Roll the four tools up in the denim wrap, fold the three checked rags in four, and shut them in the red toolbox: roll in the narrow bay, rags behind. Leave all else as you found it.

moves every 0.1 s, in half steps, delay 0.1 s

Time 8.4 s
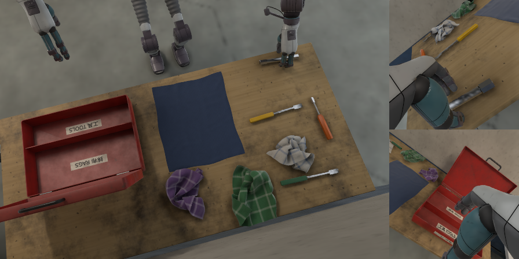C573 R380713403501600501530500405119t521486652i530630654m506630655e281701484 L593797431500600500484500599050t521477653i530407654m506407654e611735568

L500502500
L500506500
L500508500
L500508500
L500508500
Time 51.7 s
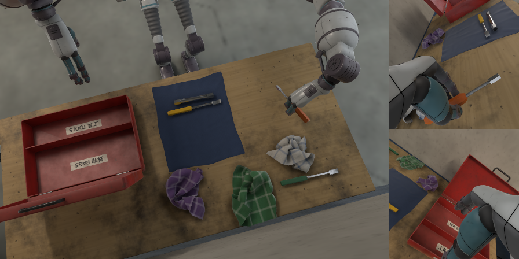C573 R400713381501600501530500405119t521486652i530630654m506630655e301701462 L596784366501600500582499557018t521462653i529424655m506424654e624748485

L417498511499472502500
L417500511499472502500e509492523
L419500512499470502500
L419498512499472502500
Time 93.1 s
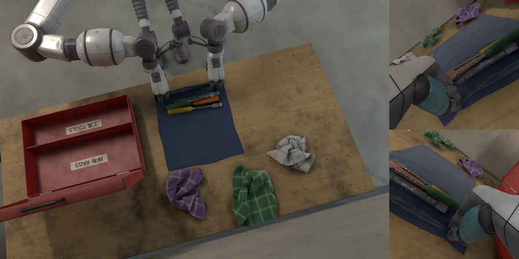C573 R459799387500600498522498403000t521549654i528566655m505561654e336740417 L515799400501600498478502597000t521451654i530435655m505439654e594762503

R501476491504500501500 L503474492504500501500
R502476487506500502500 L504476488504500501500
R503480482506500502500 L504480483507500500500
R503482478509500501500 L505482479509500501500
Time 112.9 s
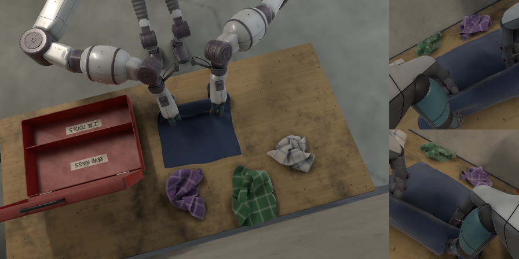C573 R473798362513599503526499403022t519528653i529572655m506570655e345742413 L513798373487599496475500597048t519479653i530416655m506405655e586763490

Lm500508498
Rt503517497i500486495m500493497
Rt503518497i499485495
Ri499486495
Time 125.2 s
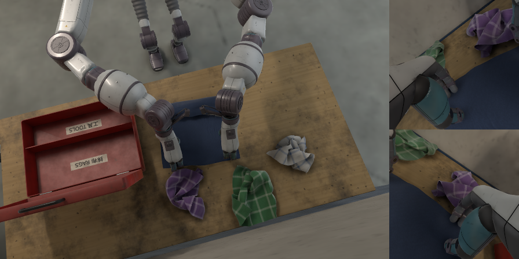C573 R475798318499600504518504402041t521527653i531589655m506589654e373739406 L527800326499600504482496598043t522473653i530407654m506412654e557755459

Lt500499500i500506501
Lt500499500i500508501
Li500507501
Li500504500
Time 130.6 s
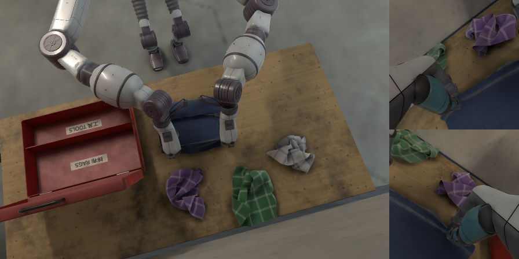C573 R473793325500600502519502402000t522548654i529565656m506561654e366737407 L525794334500600502482498598000t523450654i530431655m507438655e564755464

R495464518497500501500 L495462521496500499500
R496464524496498499500 L495464525e521484515
R493464527 L495464528497500501500e523484516
R492462529496500499500 L492462529496500499500e522488518
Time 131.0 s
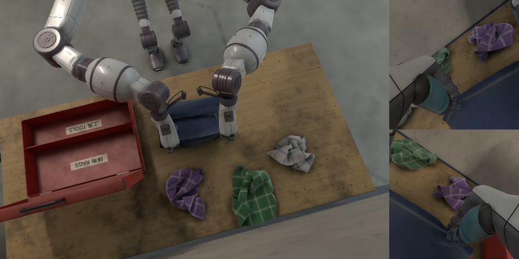C573 R472785329500600499519499402000t522548654i529565656m506561654e362734407 L524786339500600500481500598000t523450654i530431655m507438655e568753467

R494464530496500499500 L494466530e520490516
R494466530496500499500 L494466530497500501500
R494466530 L494466530497500501500
R491466530497500501500 L494466530496498499500
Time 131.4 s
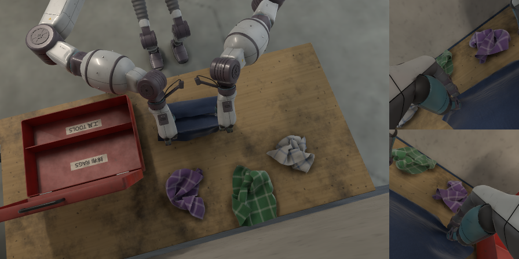C573 R471777336501600495519495402000t522548654i529565656m506561654e357730409 L523777345500600496482504598000t523449654i530431655m507438655e573750471

R492470533496498499500 L492470533
R492476536 L492474536496500499500
R491480538497500498500 L493480539
R492482540496500499500 L492484540496500499500
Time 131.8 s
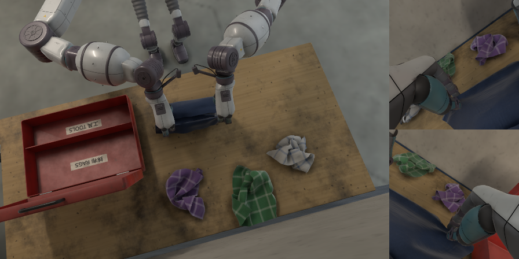C573 R469772342501600493520493402000t522548654i529565656m506561654e353728410 L521772351501600493481507598000t523449654i530431655m507438655e576750474

R489486544 L490486542e520494521
R489486544497498501500 L489486544497498498500e523492526
R489488544496498499500 L491486545496498499500
R489490544 L491490545
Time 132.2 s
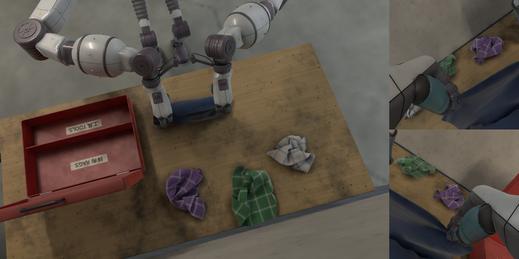C573 R467768350502599490521490403000t522548654i529565656m506561654e348727412 L519768359502599490481510598000t523449654i530431655m507438655e581749479

R490490539498500499500 L492490540497500501500
R493490534498500499500 L492490533
R496494524497500501500 L496492524
R497496515 L497494515500500500500
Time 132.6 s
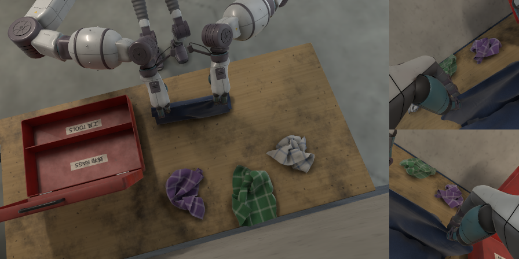C573 R465766358503599487521487403000t522548654i529565656m506561654e344726413 L518766368502599487480513597000t523449654i530431655m507438655e584749483

hold
R499500502
hold
hold
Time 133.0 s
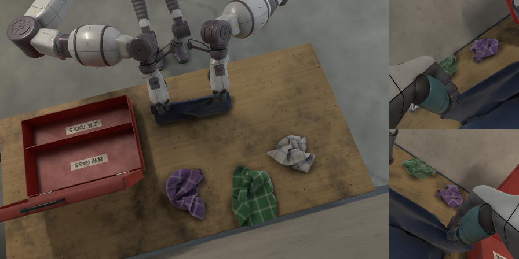C573 R465766360503599487521486403000t522548654i529565656m506561654e343726414 L517766369502599487480513597000t523449654i530431655m507438655e585749484

hold
hold
R499500502 L499500504
R498500506 L498500506
R496498512498500499500 L496498512498500499500
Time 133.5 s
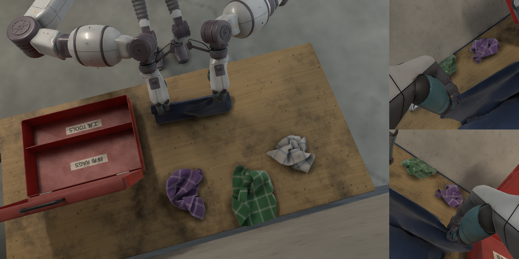C573 R465766360502599487521486403000t522548654i529565656m506561654e343726414 L517766370502599487480513597000t523449654i530431655m507438655e585749484

R495498518 L496498519
R494498523497500498500 L495498525497498498500
R496498527496500499500e489492505 L495498525496498499500e511496515
R493498527 L493498527
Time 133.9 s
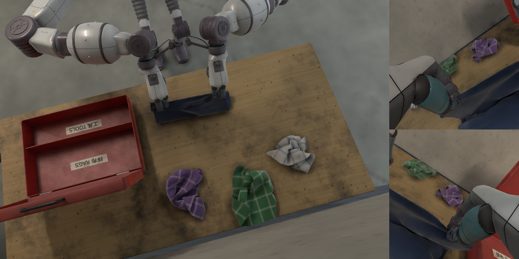C573 R464765364504599485521484403000t522548654i529565656m506561654e341726415 L516765374503599485479515597000t523449654i530431655m507438655e586750486

R493496527497500501500 L495496528497500501500
R493498527 L493498527
R495498528497500501500 L493498527497498498500
R495498528496500499500 L493498527497498498500
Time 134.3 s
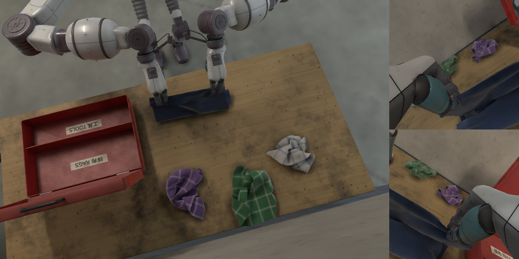C573 R463765370504598483521483404000t522548654i529565656m506561654e339725416 L515765379503599483479517596000t523449654i530431655m507438655e588750489

R495498525 L493496527
R494498523498500499500 L495496525498500499500
R495498521 L495498521498500499500
R497498515498498499500 L495500514
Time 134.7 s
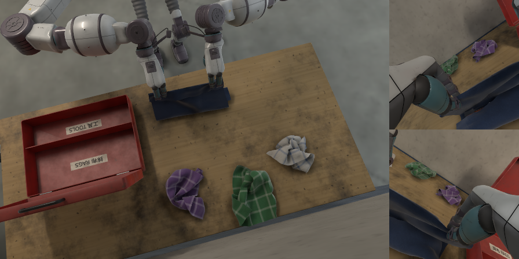C573 R462764375504598481521480404000t522548654i529565656m506561654e337725416 L514764384505598481479520596000t523449654i530431655m507438655e590750491

R499498509 L497498508
R499500504500500500500 L499498504500500500500
hold
L500500500
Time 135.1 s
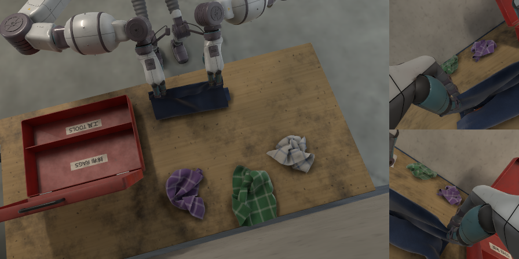C573 R461764376505598480521479404000t522548654i529565656m506561654e336726417 L513764386505598480479520596000t523449654i530431655m507438655e590750492

hold
hold
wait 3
R499502502 L501502503497500501500
R498504506 L498504506
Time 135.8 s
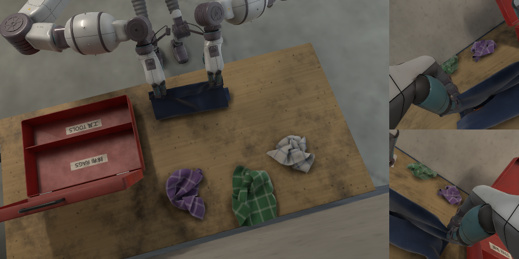C573 R461764376505598480521480404000t522548654i529565656m506561654e337726417 L513764386505598481479520596000t523449654i530431655m507438655e590750492

R496508512497500501500 L496508512
R495510518 L495510518e506500509
R494514523 L494516523498498499500e510502514
R495516525498500499500 L493516527497498501500
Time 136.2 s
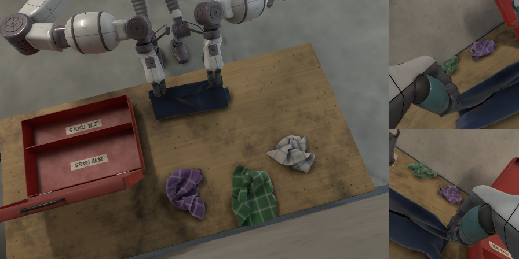C573 R461766378505598479521478405000t522548654i529565656m506561654e336726417 L512766388505598479479521595000t523449654i530431655m507438655e591751494

R493518527 L493518527497500501500
R493520527497500501500 L493518527
R493518527 L493518527498500499500
R495518525497498501500 L493518527
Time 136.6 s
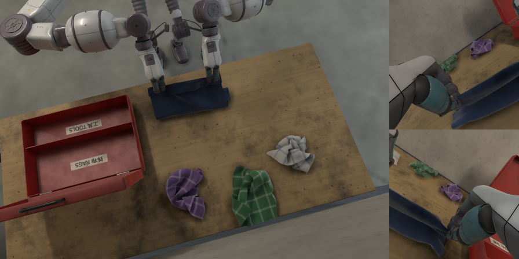C573 R459769384505597478521477405000t522548654i529565656m506561654e334728418 L511769393505597477478523595000t523449654i530431655m507438655e593753497

R495518525 L495520525497498501500
R495522525 L493522524
R494524523 L495522521
R495524521 L495524521
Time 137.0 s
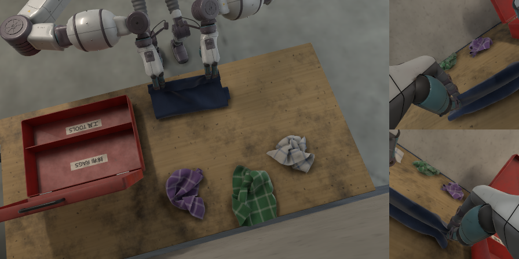C573 R458773389505597476522476406000t522548654i529565656m506561654e333730418 L510773398505597476478525594000t523449654i530431655m507438655e594756500

R496524519498500499500 L495526521500500500500
R495524518e496506502 L495526521e507506515
R495526521 L496524519498500499500
R495524521 L496524519
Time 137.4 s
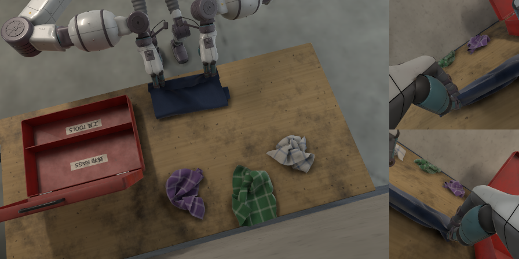C573 R457779393506597475522475406000t522548654i529565656m506561654e332733419 L509779403505597475478525594000t523449654i530431655m507438655e595758504

R496526519 L495526518
R496528517 L495526518
R497528515 L495526514502500501500
R496528512502500501500 L496528512
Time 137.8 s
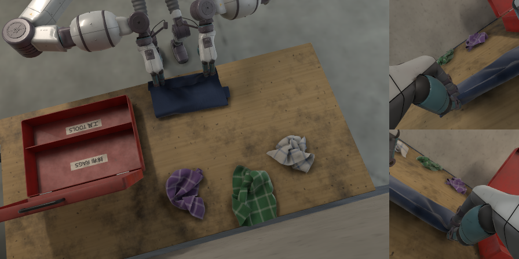C573 R456783397506597475522475406000t522548654i529565656m506561654e332735419 L508784406506597475478526594000t523449654i530431655m507438655e595760505

R498530511503500502500 L499530509504500501500
R498530506504500501500 L500530507504500501500
R498528506504500501500 L499528504504500501500e499508504
R498524503504500501500 L498524503504500501500e501504503
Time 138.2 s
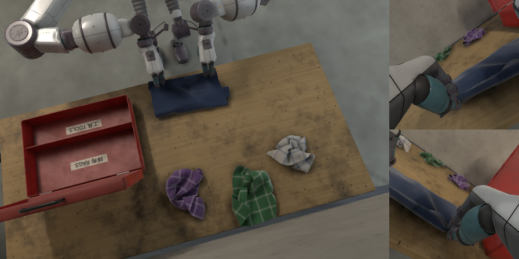C573 R456789399505597477522477405000t522548654i529565656m506561654e332738419 L508790408505597477478524595000t523449654i530431655m507438655e595763507

R499518504 L498516503e500502500
R499510502502500501500 L499512502502500501500e500502500
hold
R500500500
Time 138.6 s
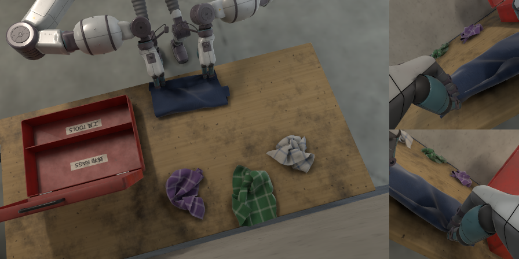C573 R456793400505598479522479405000t522548654i529565656m506561654e332740419 L507794409505598479478522595000t523449654i530431655m507438655e595764507

hold
R500500500
hold
Rt503535485i499476490 Lt502467485m500510494
Rt501518492i500492496m500505499 Lt500483493i499509496m499497498
Rt499484500i501520501m499526502 Lt498518500i500482500m499475502
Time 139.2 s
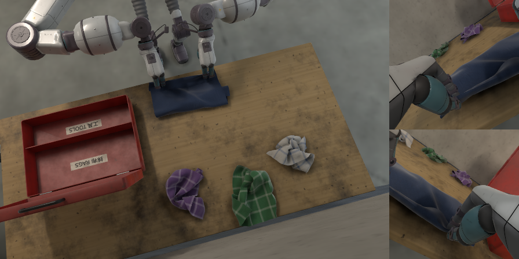C573 R456793400504598479522479405000t522548654i530565656m506561654e332740419 L507794409505598479478521595000t523449654i530431655m506438655e595764507

Rt500465500i500537501m500540502 Lt498540500i500467500m500453502
Rt501462500i500540499m500540501 Lt500541501i500461499m501461500
Rt500470499i499523498 Lt500531499i500475499
Rt499487499i500513498m500511499 Lt500513499m500493498
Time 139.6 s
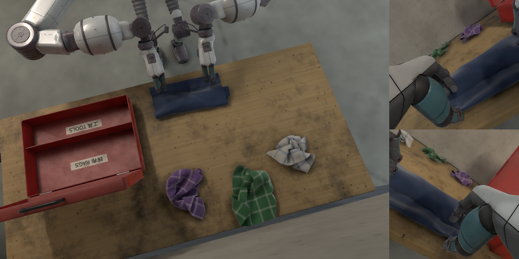C573 R456793400504598479522479405056t522521655i530596657m506597655e332740419 L507794409505598479478521595059t521480655i530402656m506399657e595764507

Lt500505499
Rt500499500
Ri500501500
hold
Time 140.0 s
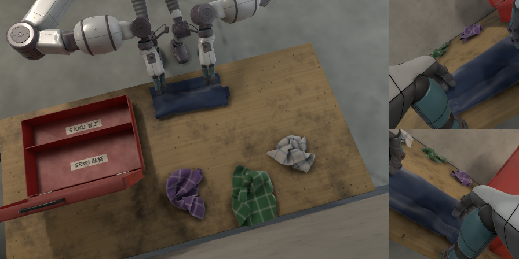C573 R456793400504598479522479405080t521507654i530608655m506608654e332740419 L507794409505598479478521595080t522492653i530392655m506392655e595764507

hold
R500498500 L500498500
hold
R500496500 L500496500
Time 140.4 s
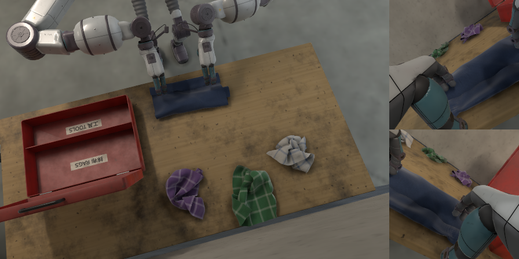C573 R456793400504598479522479405080t521508654i530608655m506608654e332740419 L507794409505598479478521595080t522492653i530392655m506392655e595764507

R501494498 L500494500
R501488496 L501488498
R503478492 L502478497
R504468488 L502468494
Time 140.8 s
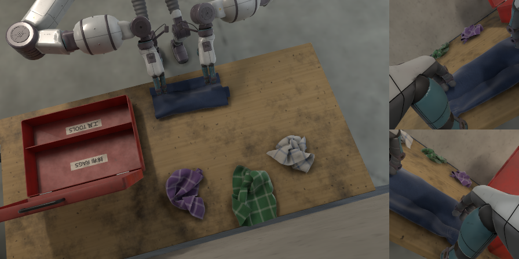C573 R456792399504598479522479405080t521508654i530608655m506608654e332739419 L507792409505598479478522595080t522492653i530392655m506392655e596764507

R505464486e501476498 L501464491
R503464485e498474499 L501464491
R505462486501498498500 L503464492
R505464486 L503464492
